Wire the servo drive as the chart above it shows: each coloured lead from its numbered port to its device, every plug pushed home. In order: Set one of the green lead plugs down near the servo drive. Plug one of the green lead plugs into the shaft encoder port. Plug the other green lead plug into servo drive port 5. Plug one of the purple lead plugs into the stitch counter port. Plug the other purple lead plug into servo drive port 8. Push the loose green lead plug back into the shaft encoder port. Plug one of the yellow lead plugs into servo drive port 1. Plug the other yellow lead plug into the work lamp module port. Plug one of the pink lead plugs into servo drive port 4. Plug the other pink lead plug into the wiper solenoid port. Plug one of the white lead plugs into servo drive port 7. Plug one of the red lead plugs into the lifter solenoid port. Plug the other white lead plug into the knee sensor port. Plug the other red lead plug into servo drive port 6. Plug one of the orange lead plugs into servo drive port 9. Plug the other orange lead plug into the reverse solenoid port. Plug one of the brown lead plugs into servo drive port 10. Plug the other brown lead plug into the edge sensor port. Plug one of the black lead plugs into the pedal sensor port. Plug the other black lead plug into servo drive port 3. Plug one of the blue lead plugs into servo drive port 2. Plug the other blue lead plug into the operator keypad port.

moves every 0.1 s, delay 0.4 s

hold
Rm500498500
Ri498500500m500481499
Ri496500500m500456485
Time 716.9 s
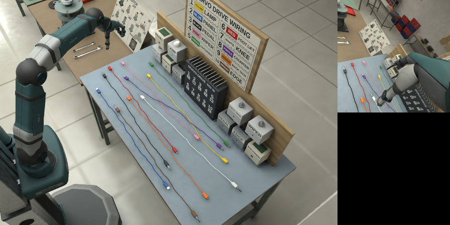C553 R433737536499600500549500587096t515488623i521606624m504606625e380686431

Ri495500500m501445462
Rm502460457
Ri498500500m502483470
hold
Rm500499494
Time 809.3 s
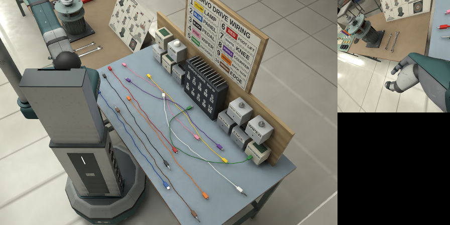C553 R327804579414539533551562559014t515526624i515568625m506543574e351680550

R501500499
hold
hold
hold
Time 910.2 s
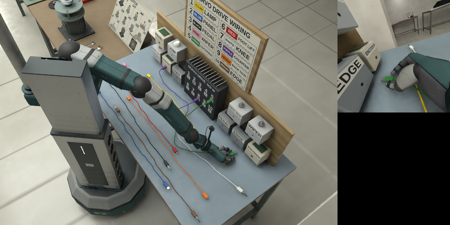C553 R578835433579553530531507405010t515529624i515565625m506543574e467747468

hold
Rt500505500i500496500m500499500
hold
Rt500505500i500496500
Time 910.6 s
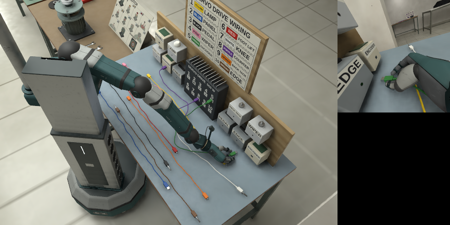C553 R578836433579553530531507405011t515529624i515565625m506544575e467747468

Rt500505500i501496500
Rt500502499i500498499
Rt500508497i501492497m500500498
Rt501514495i502487495m500500497
Rt501517495i502484495m500500497
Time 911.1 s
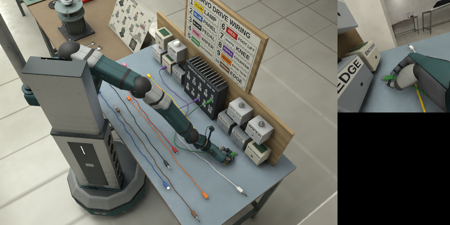C553 R578836433579553530531507405004t515533625i516561626m506543575e467747468

Rm500500497
Rm500500497
Rm500500497
Rm500500497
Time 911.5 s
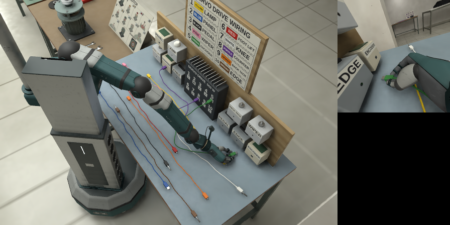C553 R578836433579553530530507405002t515534624i516560625m506543572e467747468

hold
R500498501m500500497
R499488503500500500500
R496477505t501513496i502488496m500500497
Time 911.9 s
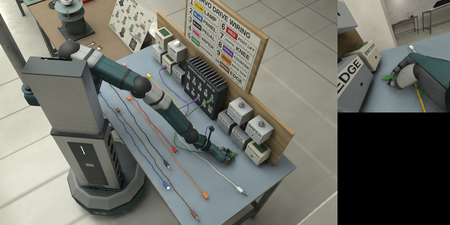C553 R578836433580553530530508405002t515534624i516560625m506544569e467747468

R490470507t501511497i502490497m500500497
R481470508
R469475509t502513496i502488496m500501498
R460482509500501500500t502514495i502487495
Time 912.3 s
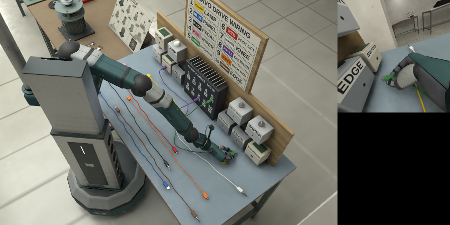C553 R577831434580553530531508405002t515534624i516560625m506544565e469739468

R457485509t502516494i502485494
R456487509500501500500
R457488509501502500500i502485495
R460489508
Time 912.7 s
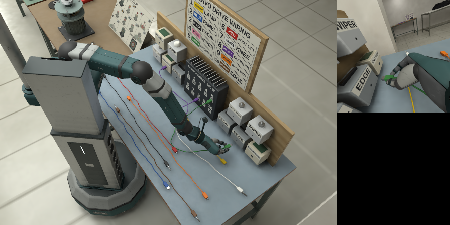C553 R564820437580553529530507405003t515534624i516560625m506545563e469718467

R469492507500501501500
R480495505
R491498503t502514495
Rt501509497i502490497
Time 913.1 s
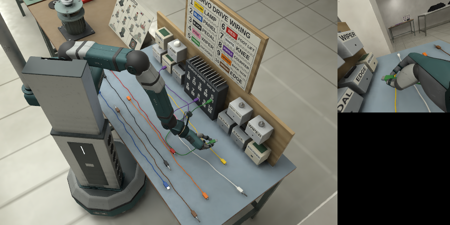C553 R544814441581553527527508404003t515535624i516560625m506545562e466705466

Rt501506498i501493498
Rm500500501
hold
Rt501508498
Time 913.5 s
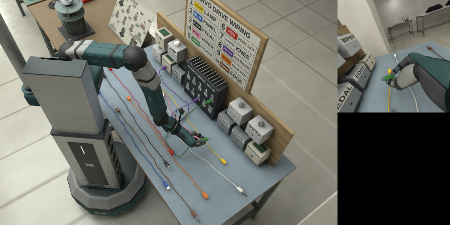C553 R540813442580553527527508404003t515534624i516560625m506545562e465702466

B495500504
B485500513
B472499524
R500500498 B459499534
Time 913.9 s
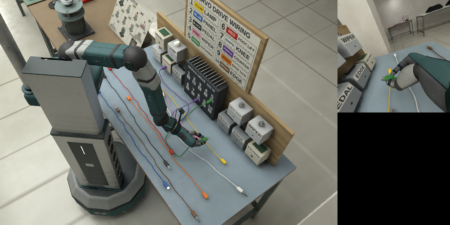C553 R540813442580553527527508404004t515534624i516560625m506545563e465702466

B449498541
B442498547
R500500500 B438497550
B438497551
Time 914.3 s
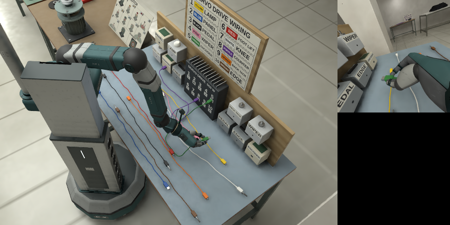C553 R542813441578553532533508406004t515534624i516560625m506545563e465702460

R500500501 B441497549
B447498543
R500500501 B455498536
B466499527
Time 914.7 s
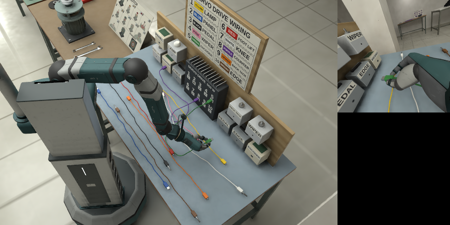C553 R546813438573553544547508412004t515534624i516560625m506545563e467702446

B480499516
R500500500 B492500503
B494500486
B488500468
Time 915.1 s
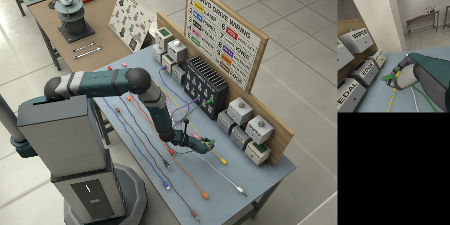C553 R550813436567553552557508418004t515534624i516560625m506545563e471702435

R500500497 B482500453
R500500497 B480501447
B483501452
B489500469
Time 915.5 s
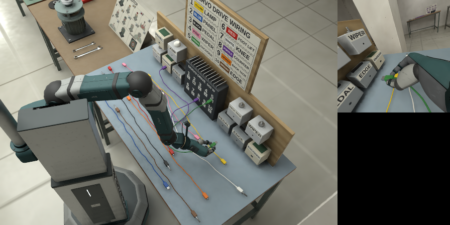C553 R551813427569553549554508416004t515534624i516560625m506545563e472702428

B495500488
R500500502
hold
hold
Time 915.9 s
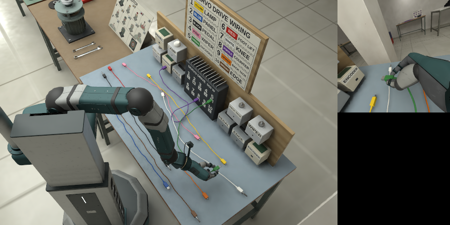C553 R551814398575553539542508409004t515534624i516560625m506545563e472702410

hold
B500500500
hold
R507501503500499500500
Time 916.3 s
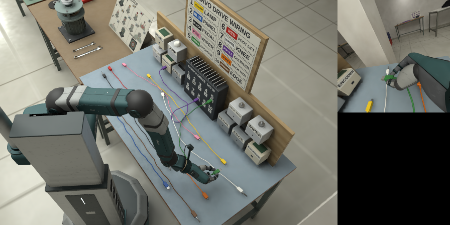C553 R551814398575553539542508409004t515534624i516560625m506545563e472702410

R516504507500498499500
R528508513499497498500
R540510517499495498500
R547513521499495498500t501509498i501492498
R548514523499495498500t501510497i502490497
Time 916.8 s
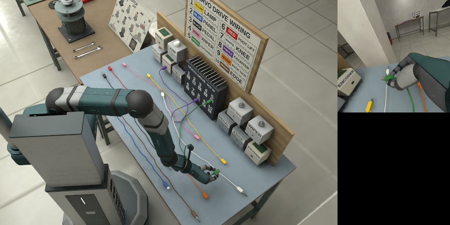C553 R554814399575553540543508410004t515534624i516560625m506545563e473704411

R545514522499495498500t501512496i502488496
R540513520499496498500t501513496i502487495
R531511517500497499500t501514496i502485495
R522508512500498499500t502516495i503485495m500500499
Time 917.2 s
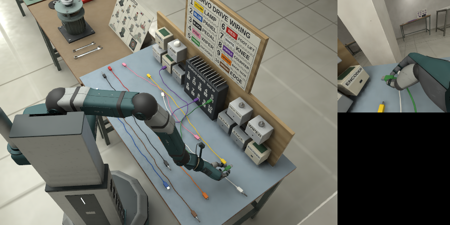C553 R570819407574551544549505413004t515534624i515560626m506545563e477717416

R512504507
R504502502
R500500499500500500500t501512496i501488495
Rt501507498i500492497
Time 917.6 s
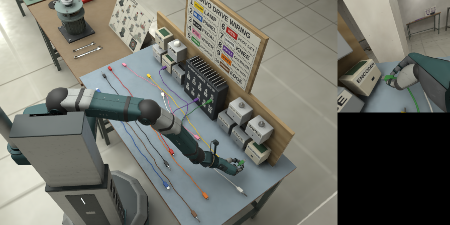C553 R587825416572550549554504416003t515534624i516560625m506545563e478731421

Ri500493498m500500501
Rt501507498
hold
hold
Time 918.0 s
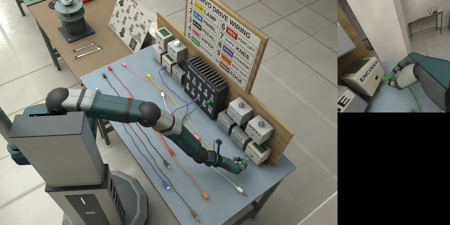C553 R588825416572550549555504416003t515534624i516560625m506545562e478732421

R504500502500499504500
R508500504500499507500
R510499505500499506500t501508498i501492497
R509500505500499504500t501507498i501492498
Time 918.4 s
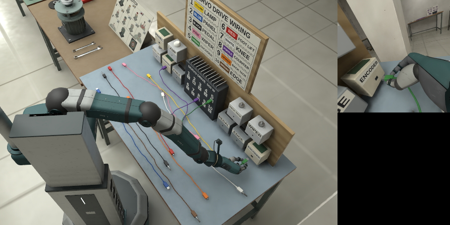C553 R588825416572550549555504416004t515534624i516560625m506545563e478732421

R508500505500499503500i501493498
R507499505500499501500
R506499504
R505500503
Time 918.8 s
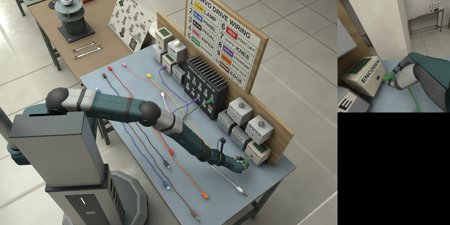C553 R592825418567555550556508417004t515534624i516560625m506545563e478733422

hold
Rt502509497i501492497
Rt502511497i501490497
Rt503512496i502489496
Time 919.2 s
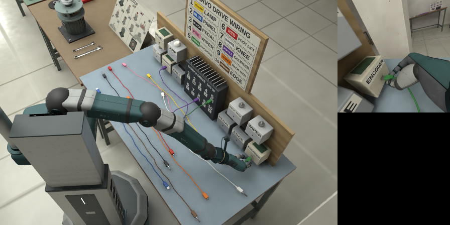C553 R594825420565556551556509418004t515534624i516560625m506545563e478735423

Rt503514496i502487496
Rt503515495i502486495
Rt503516495i502485495
hold
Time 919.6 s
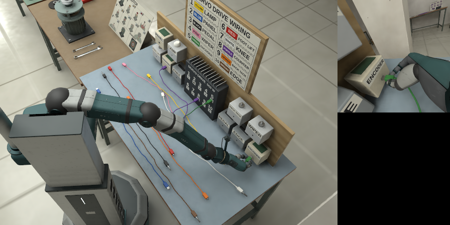C553 R594825420565556551556509418003t514534624i516560625m506545563e478736423

R501500500
R496500497
R491499494500501500500
R487500491500501500500t502513496i502487496m500500499
R488499492500501500500t502508498i501492498
R493500495500501500500t502507498i501493498
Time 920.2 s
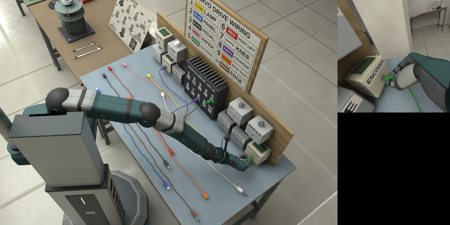C553 R594825420566556551556509418003t515534624i516560625m506545563e478735422

Rm500500501
R499500500
Rt500507498
hold
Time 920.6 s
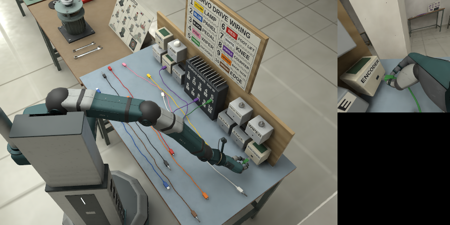C553 R589825417566556550555509417003t516534624i515560626m506545562e478730421

hold
hold
R504500501496497500500
R507501503492495501500
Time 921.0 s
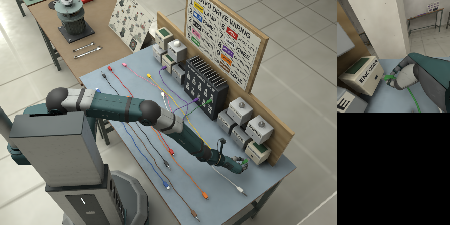C553 R589825416567556549555509417004t516534624i515560625m506545563e478730421

R508501504493495501500
R508500505495496500500
R508500505
R507499504
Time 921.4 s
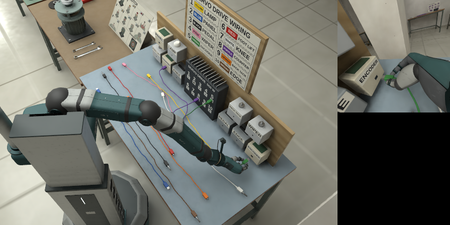C553 R590825417564559549558504418004t516534624i516560625m506545563e478732421

R506500504500499500500
R505500503
Rt501508498i501492497
Rt501507499i501493498
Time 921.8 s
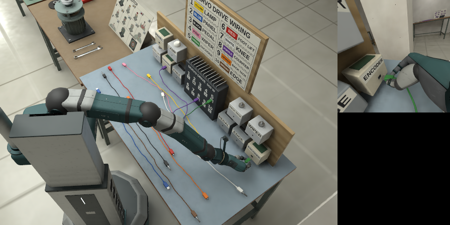C553 R594826419563561548561501420004t516534624i516560625m506545563e478735422

Rt502509498i501492498
Rt503511497i502490497
R501500501t503513496i502489496
Rt503514495i502487495
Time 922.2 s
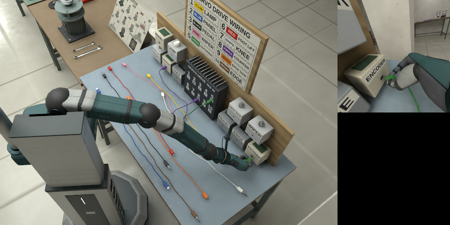C553 R595826419562562548561501421004t514533624i516560625m506545563e478736422

Rt503516495i502485495
R496500497m500501499
R490500494500501500500
R488500492t503513496i502487495
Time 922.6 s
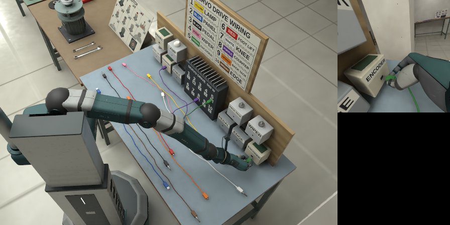C553 R595826420562562548561501421003t514534624i516559625m506545563e478737422

R488500492500501500500t502508498i501492497
R493499495500501500500t502507498i501493498m500500501
hold
Rm500499501
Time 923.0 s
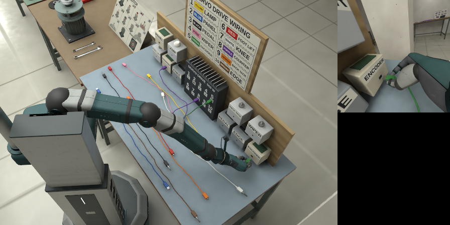C553 R592826417563562548560501420003t515534624i516560625m506545562e478733421

R500500500
hold
hold
hold
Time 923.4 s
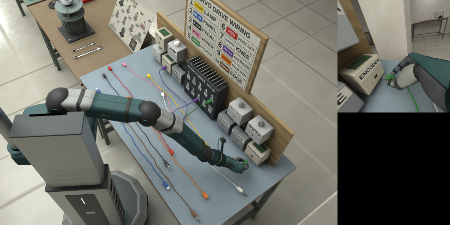C553 R590826416563562547559501420004t516534624i515560625m506545563e478731421

R502498504
R504496507500499500500
R506497508
R507498508500499499500
R507499507500499499500
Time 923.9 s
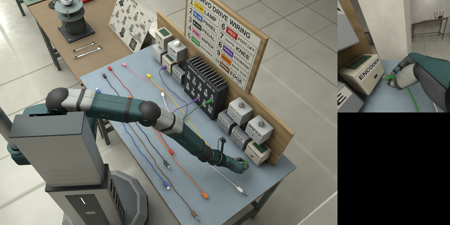C553 R590825417563562547560501420004t516534624i515560625m506545563e478731421

R506499505500499500500t500507498
R506499504
R505499503
R503500502
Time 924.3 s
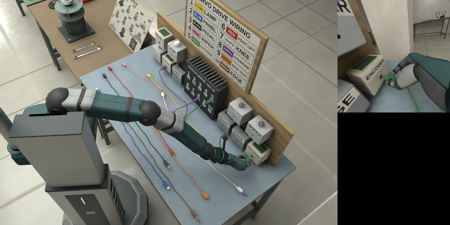C553 R593824420563561548561500421004t516534624i515560625m506545563e478733423

Ri501491497
Rt502509498i502490497
Rt502511497i502488496
Rt502512496i502487495
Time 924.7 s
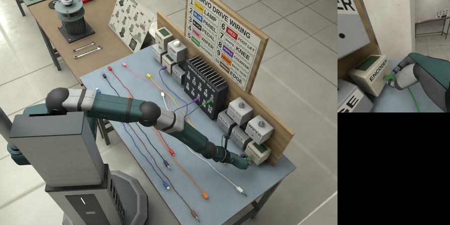C553 R595824421562561549561501421003t515534624i515560625m506545563e478735423

Rt502514496i502486495
Rt503515495i503485495
Rt503519493i503482493
Rt504527489i505473488
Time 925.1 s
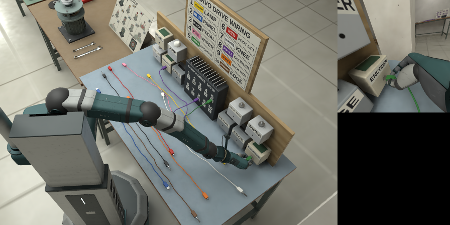C553 R595824421562561549561501421003t515534624i516560625m506545563e478735423

Rt504528488i505472487
R500500501
R500500502
R502500503501500500500
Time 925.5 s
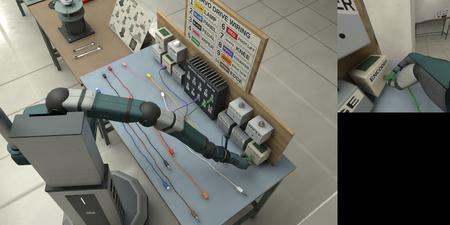C553 R595824421562561549561501421002t515535624i516560625m506545563e478735423

R503500505
R504500506501500500500
R505501507
R506501507501499500500
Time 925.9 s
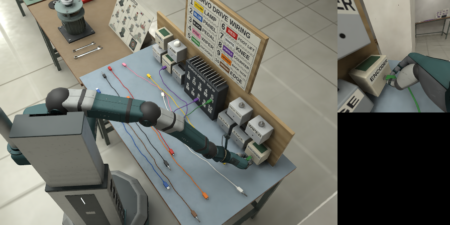C553 R595824421562561549561501421002t515535624i516560625m506545563e478735423

R507500508
R507500508
R508500509500499500500
R510500511
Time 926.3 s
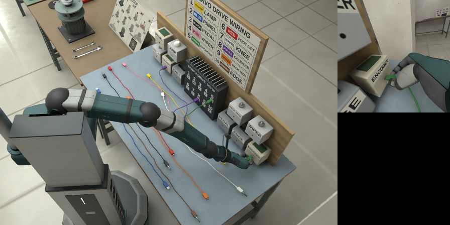C553 R596824422562561550561502421002t513536624i516560625m506545563e478737424

R510500511
R508500509t506528488m500501499
R507500508500499499500
R507500507
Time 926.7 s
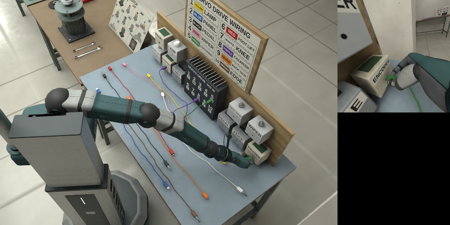C553 R598824423561561550562503421001t512536624i516560625m506545563e478739424

hold
hold
R503500503t504515495i503485495
R500500500500500500500t500499500i500499500
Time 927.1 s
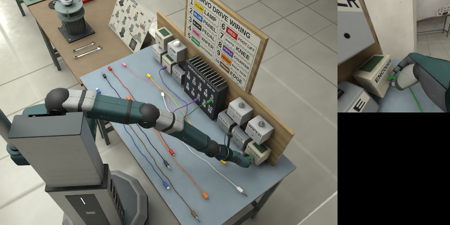C553 R598824423561561550562503421002t511536624i516560625m507545562e478739424

R499500500t500498500i500502500
R498499500500500499500t499496500i499504500
R493495494500501499500t501493500i500506500m500500502
R486490488499502500500t503493500i500506499m500497504
R480484484497501501500i500503500m500498508
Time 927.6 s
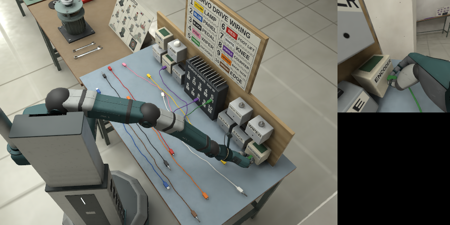C553 R597824423562561550561503421005t511534624i516562626m507545562e478737424

R477482484494499501500t503498500m500500506
R479482486485494503500i500499500m500500506
R480485489477488505500m500500505
R481488498472484505500m500500503
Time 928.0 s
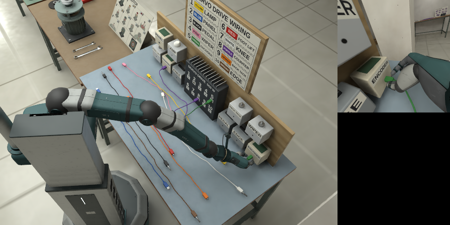C553 R592820418563561548560501420014t513527624i515568625m507543567e478727422

R482491506470481505500m500500502
R482495515469479506500
R482497520468477506500
R482498521468476505500
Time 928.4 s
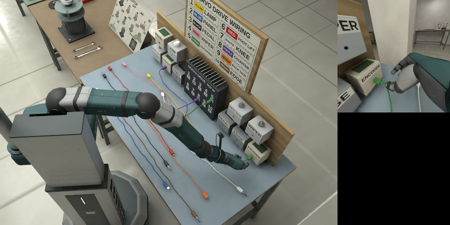C553 R582814413553577536572482433014t515526624i515567625m507543573e477713420

R483498521469476505500
R484499521469476504500
R484499519469476504500
R485498518469476503500
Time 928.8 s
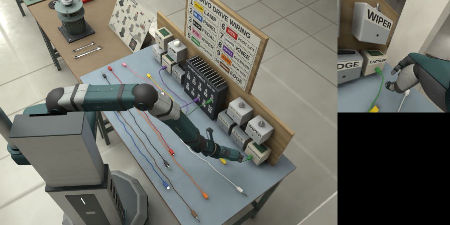C553 R575813418539591513588466467014t515526624i515567625m507543574e476704423

R485499517470476503500
R486502515470476502500
R488506512470476502500
R494513507473479502500
